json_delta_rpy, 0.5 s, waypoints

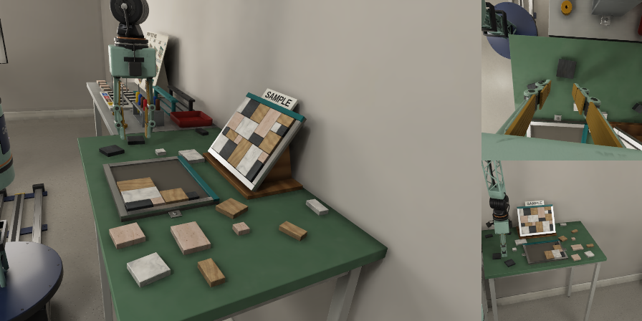R 503 -295 56, 0 -2 -100, 100 -8 0, 60. Base. Camera 309 -1283 384, 46 80 -38, 88 -47 8

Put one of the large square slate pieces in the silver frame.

{"arm": {"position": {"x": 9.2, "y": 47.1, "z": -5.1}, "rotation": {"roll": 1.1, "pitch": -0.4, "yaw": -1.0}}, "base": {"forward": 0.0, "left": 0.1, "turn_left": 0.0}}
